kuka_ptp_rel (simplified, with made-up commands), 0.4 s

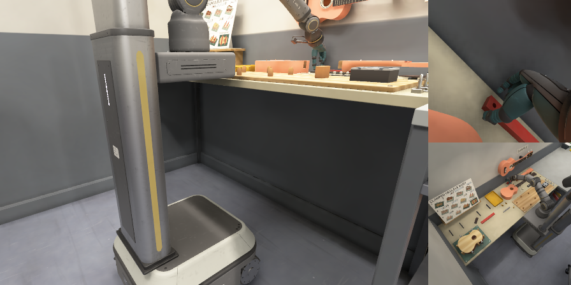R joints 14 60 5 64 21 13 -33, 701 -90 830, 14 -1 -99, 99 0 14, 30, tips 13 8 105, 12 65 106, 5 36 62. Torso joints 526. Base. Camera -421 -731 877, 59 74 -32, 78 -62 -1

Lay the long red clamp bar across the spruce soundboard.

PTP_REL {A1 0.05, A2 -0.17, A3 0.01, A4 0.13, A5 -0.03, A6 0.06, A7 0.01}
GRIP(25.1)
